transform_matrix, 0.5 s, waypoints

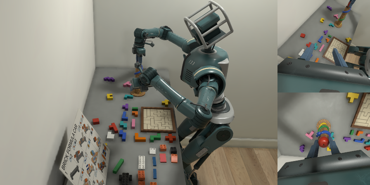R 417 -239 228, 0 0 -100, -34 94 0, 33. L 419 235 306, 24 -66 -71, -94 -34 0, 62. Base. Camera 424 1712 1135, -1 -87 -50, -100 -1 3
right matrix: -0.940 -0.341 0.000 0.417 -0.341 0.940 0.001 -0.239 -0.001 0.001 -1.000 0.228; gripper: 0.033
left matrix: 0.238 -0.941 0.240 0.419 -0.667 -0.338 -0.664 0.235 0.706 -0.002 -0.709 0.306; gripper: 0.062
base: 0.000 0.000 0.000

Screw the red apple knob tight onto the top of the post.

right matrix: -0.772 0.635 0.000 0.417 0.635 0.772 0.000 -0.239 0.000 0.000 -1.000 0.229; gripper: 0.030
